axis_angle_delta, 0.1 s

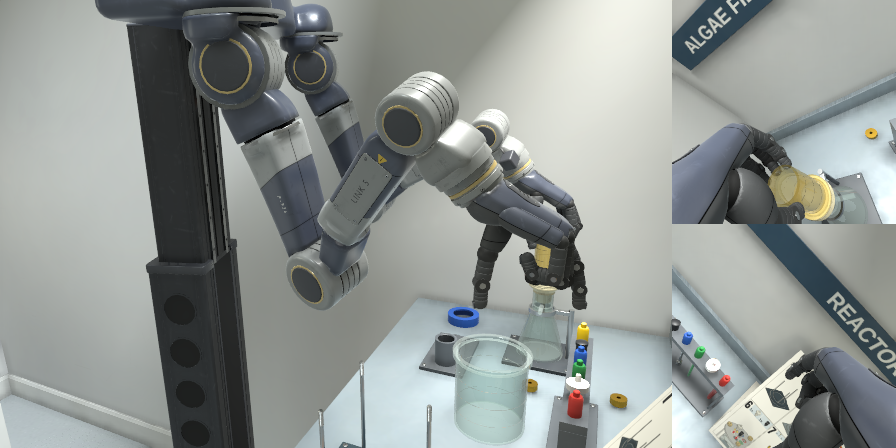R 438 -325 313, 4 -1 -100, 100 0 4, 61, tips 15 -5 124, 16 98 125, 6 44 74, -10 40 66, -21 39 60. L 541 102 239, 1 0 -100, -100 1 -1, 38, tips 15 -20 124, 21 -73 125, 4 -73 125, -12 -66 122, -27 -69 110. Base. Camera 337 -882 555, -19 94 -28, 98 19 -4

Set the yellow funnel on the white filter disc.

right position: 1.4 0.6 0.6; rotation: -0.09 -0.99 -0.07 7.2; gripper: 4.5; thumb: 0.0 1.3 0.0; index: 0.0 -1.3 0.0; middle: 0.0 0.0 0.0; ring: 0.0 0.0 0.0; little: 0.1 0.0 0.0
left position: 0.0 -0.1 0.0; gripper: 4.2; thumb: 0.0 0.2 0.0; index: 0.0 -0.3 0.0; middle: 0.0 -0.3 0.0; ring: 0.0 -0.3 0.0; little: 0.0 -0.3 0.0
base: 0.0 0.0 0.0
